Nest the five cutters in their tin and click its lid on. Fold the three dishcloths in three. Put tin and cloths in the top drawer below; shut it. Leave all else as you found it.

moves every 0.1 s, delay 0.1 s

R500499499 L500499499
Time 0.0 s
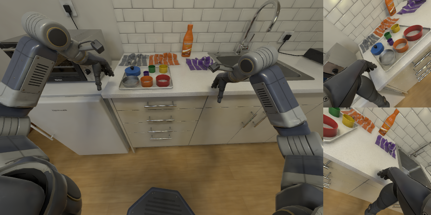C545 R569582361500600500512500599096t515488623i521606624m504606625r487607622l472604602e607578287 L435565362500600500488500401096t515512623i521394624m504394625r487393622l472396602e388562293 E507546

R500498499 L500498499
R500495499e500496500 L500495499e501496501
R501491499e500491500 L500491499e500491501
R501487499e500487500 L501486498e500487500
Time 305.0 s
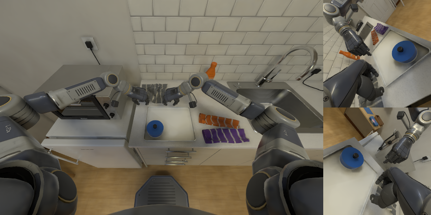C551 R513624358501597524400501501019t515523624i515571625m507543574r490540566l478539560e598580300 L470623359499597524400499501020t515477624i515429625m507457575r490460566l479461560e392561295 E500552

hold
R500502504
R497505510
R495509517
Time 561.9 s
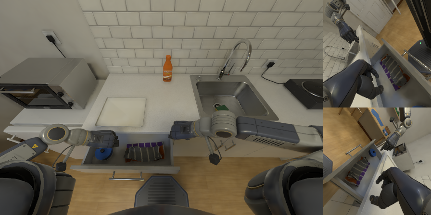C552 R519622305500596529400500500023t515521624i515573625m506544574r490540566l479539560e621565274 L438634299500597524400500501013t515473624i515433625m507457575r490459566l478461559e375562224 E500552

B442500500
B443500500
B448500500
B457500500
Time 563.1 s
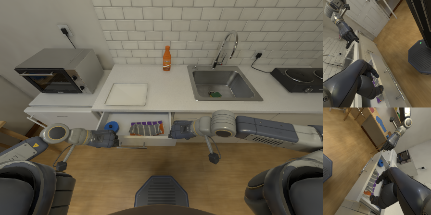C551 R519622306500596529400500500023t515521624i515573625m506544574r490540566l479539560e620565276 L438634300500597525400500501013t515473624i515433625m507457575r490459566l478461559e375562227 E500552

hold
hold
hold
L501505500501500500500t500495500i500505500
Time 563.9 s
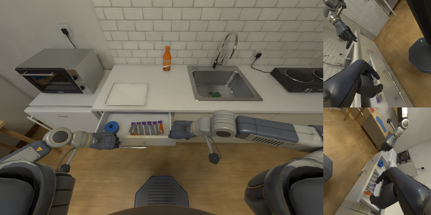C551 R519622307500596529400500500023t515521624i515573625m506544574r490540566l479539560e620565277 L438640301500596529400500501004t515468624i516441625m507457575r490459566l478461559e375566227 E500552

L502531500506500500500t500499500e501511503
L502531500506500500500t501491497i501509497m500500498r500500499l501500499e502514503
L503530500507500500500t500496499i500504499m500500499r500501500l501500500e504518499
L503530499507500500500t501491497i501509497m500500498r500500498l500500499e504518498
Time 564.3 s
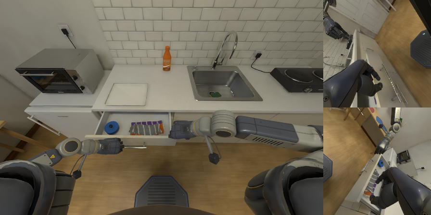C551 R519622307500596529400500500023t515521624i515573625m506544574r490540566l479539560e620565277 L439654301500593537400500501000t515464624i516445625m507457574r490459566l478461559e376570228 E500552

L503531499508500500500t501487495i502512495m500500497r500500497l500500497e506520497
L503531500508500500500t499503501i499495501m500500501r500500501l500500501e508523495
L503530501508500500500r500500502e511526493
L502529502509500500500l500500502e513526492
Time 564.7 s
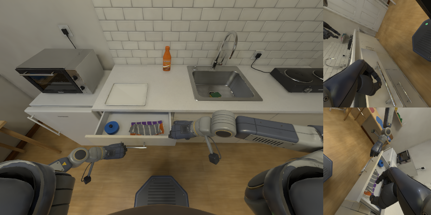C551 R519622307500596529400500500023t515521624i515573625m506544574r490540566l479539560e620565277 L441668302501588548400500501000t515459623i517448624m507457572r490460564l479461557e379580227 E500552

L502527503508500500500t500502501e514526492
L501521505506500501500e512521496
L501512506e507513501
L500505503501500500500e503506502
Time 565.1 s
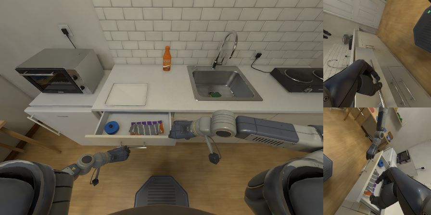C551 R519622307500596529400500500023t515521624i515573625m506544574r490540566l479539560e620565277 L441679305500582558400500500000t515463624i516443625m507457574r490460566l478461559e384591224 E500552

L500501501e500501501
Le499500501
hold
hold
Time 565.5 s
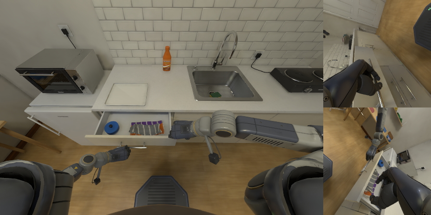C551 R519622307500596529400500500023t515521624i515573625m506544574r490540566l479539560e620565277 L441681306500581559400500500000t515463624i516443625m507457574r490460566l478461559e385593224 E500552

L500499502501500500500e499499504
L500500507e497499509
L500500512502500500500e497502513
L500500516503500500500
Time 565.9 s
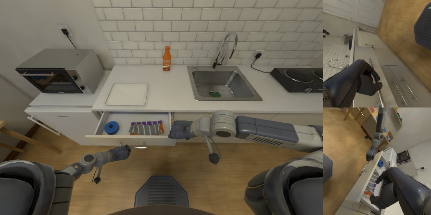C551 R519622307500596529400500500023t515521624i515573625m506544574r490540566l479539560e620565277 L441681307500581559400500500000t515463624i516443625m507457574r490460566l478461559e384593226 E500552

L500499519504500500500
L500499522504500500500t498497499i500501500
L500499522504500500500t499492497i501506498m500500498r500500498l501500499
L500499521505499500500t500488496i502510496m500500497r500500497l501500497
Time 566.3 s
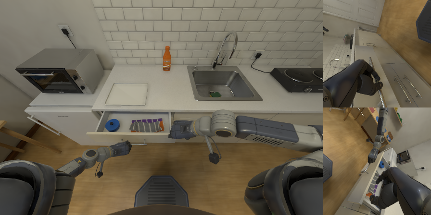C551 R519622307500596530400500500023t515521624i515573625m506544574r490540566l479539560e620565277 L441681315501578563400500501000t517463624i516443625m507457574r490460566l478461559e385595231 E500552

L500499520505499500500i501509497m500500497
L500499520505500500500t499491497i501509497m500500497r500500497l501500497
L500499520505500500500t499490496i501509496m500500497r500500497
L500498521505500500500t499492497i501508497m500500497l501499498
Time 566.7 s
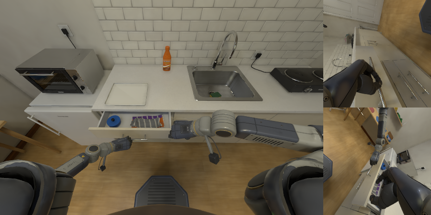C551 R519622307500596530400500500023t515521624i515573625m506544574r490540566l479539560e620565277 L442681324501574567400500501000t517458623i517447624m507457571r490460563l479461556e387600234 E500552

L500498521504500500500t499494498i501506498m500500497r500500497l500500498
L499498521504499500500t499495498i501505498m500500497l500500498
L500498520505499500500t498496499i500504499m500500497r500499497l500500498
L500498520505500500500t498498499i500503499m500500497
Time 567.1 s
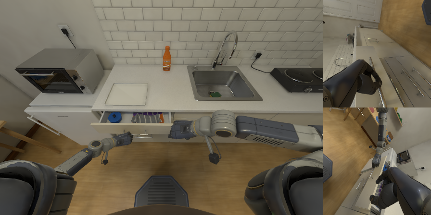C551 R519622307500596529400500500023t515521624i515573625m506544574r490540566l479539560e620565277 L442681333501570571400500501000t518458623i517447624m507457567r490460559l479461553e390604238 E500552

L500498520504500500500i500502499m500499498l500499499
L500498521504499500500t498500500i500501500m500499500r499498500
L500497521503499500500i499500500m500500502r499499501l500499501e508508511
L500497520t498498500i500502500
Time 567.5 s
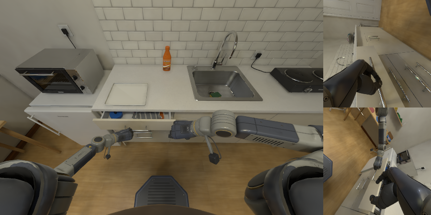C551 R519622307500596529400500500023t515521624i515573625m506544574r490540566l479539560e620565277 L442681341501566575400500501000t517458623i517447624m507456564r490459558l479460552e393608242 E500552

L500497520502500500500t498499500i500501500
L500497521503500500500t498500500m500500501r500500501l500500501
L500497521t498501500i500499500m500500502r500501502l500501502
L500497520502499500500m500500503
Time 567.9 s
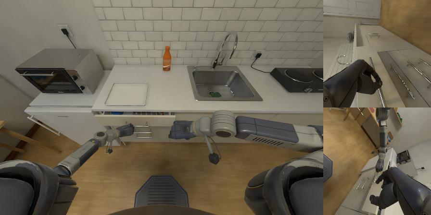C551 R519622307500596529400500500023t515521624i515573625m506544574r490540566l479539560e620565277 L442682350501564576400500501000t518459624i517447625m507456566r490458559l478459553e396611248 E500552

L500497520503499500500t497502500i499498500r500501502l501501502
L500497520503500500500m500500502r500500502l501500502
L500497520i499498501m500500502r500500502l501500502
L500497520502500500500t498500500i499500500
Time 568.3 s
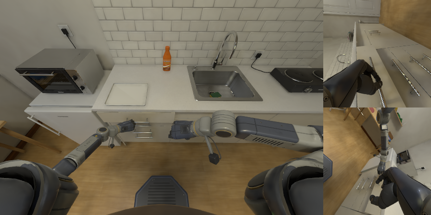C551 R519622306500596529400500500023t515521624i515573625m506544574r490540566l479539560e620565277 L442682359500563578400500501000t517460623i517447624m507456569r490459562l479461556e398612255 E500552

L500497515t498497499i500503499m500500499r500500499l500500499
L500497510502500500500t498498499i500502499m500500498r500500498
L500496505t498499500i500501500
hold
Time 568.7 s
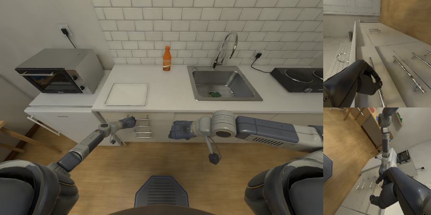C551 R519622306500596529400500500023t515521624i515573625m506544574r490540566l479539560e620565276 L442682365501561579400500501000t517460623i517447624m507456569r490459562l478460556e400613260 E500552

Lt498499500
Lt499503501i499496501m500500502r500500502l500500502
hold
Lr500500502
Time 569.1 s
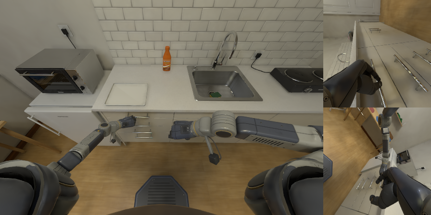C551 R519622306500596530400500500023t515521624i515573625m506544574r490540566l479539560e620565277 L442681366501561580400500501000t516460624i516446625m507456569r490459561l478460556e400613261 E500552

L499501499i500499500m499500502r500500502l501500502
Lm499500502r500500502
Lm500500502r500500502
Lm500500502l500500501
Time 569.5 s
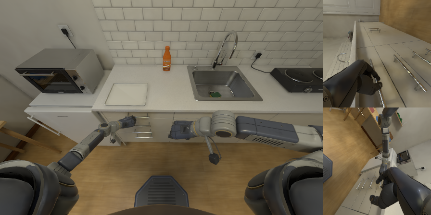C551 R519622306500596529400500500023t515521624i515573625m506544574r490540566l479539560e620565276 L441681366501561579400500501000t515463625i516443625m506456572r490459564l478461558e400613261 E500552

Lr500501501
hold
L500498495t500509500i499492500
L499496489498500500500t500517500i499484500
L498492481496500500500t500521500i499479500
L497488473494500500500
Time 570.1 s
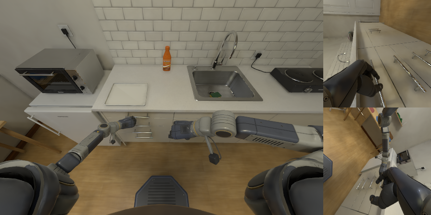C551 R519622306500596529400500500023t515521624i515573625m506544574r490540566l479539560e620565276 L441681364501562579400500501010t515471625i515436625m506456574r490460566l478461559e399612259 E500552

L497485468493500500500
L496482468492500500500
L496478471491500500500
L495475474491500500500
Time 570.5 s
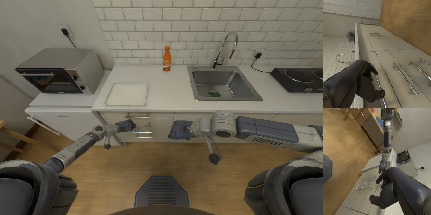C551 R519622306500596529400500500023t515521624i515573625m506544574r490540566l479539560e620565277 L440674351500569572400500501032t515485625i515421625m506456574r490460566l478461559e388602253 E500552

L495472476491500500500
L495471476490500500500
L494471477490500500500
L495471477491500500500e488459499
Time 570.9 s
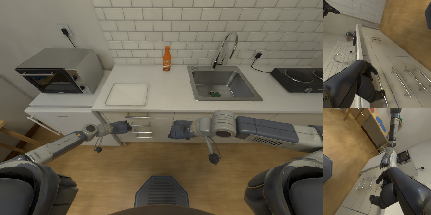C551 R519622306500596529400500500023t515521624i515573625m506544574r490540566l479539560e620565277 L437663339500579561400500500032t515486625i515421625m506456574r490460566l478461559e377582253 E500552

L495470477491500500500e491462495
L494471477490500500500e494462496
L495475481492500500500e496467495
L497482486494501500500
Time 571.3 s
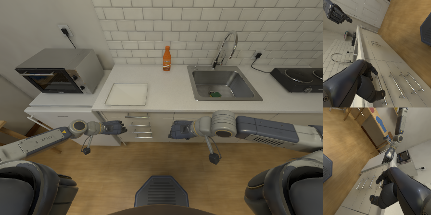C551 R519622306500596529400500500023t515521624i515573625m506544574r490540566l479539560e620565277 L435650329500587549400500500032t515486625i515421625m506456574r490460566l478461559e373564252 E500552

L498489492
L499495497499500500500
hold
hold
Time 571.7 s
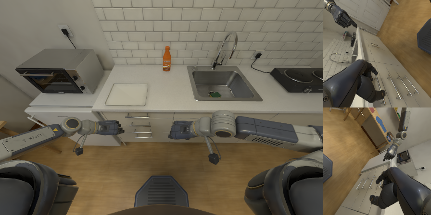C551 R519622306500596529400500500023t515521624i515573625m506544574r490540566l479539560e620565277 L434645325500590544400500500032t515486625i515421625m506456574r490460566l478461559e372557250 E500552

hold
hold
hold
L501499499
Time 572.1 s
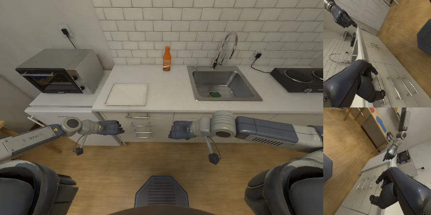C551 R519622306500596529400500500023t515521624i515573625m506544574r490540566l479539560e620565277 L434645325500590544400500500032t515486625i515421625m506456574r490460566l478461559e372557250 E500552

hold
hold
hold
hold
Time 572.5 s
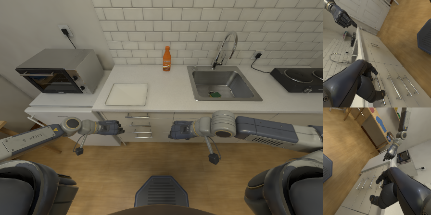C551 R519622306500596529400500500023t515521624i515573625m506544574r490540566l479539560e620565277 L434645325500590544400500500032t515486625i515421625m506456574r490460566l478461559e372557250 E500552

done
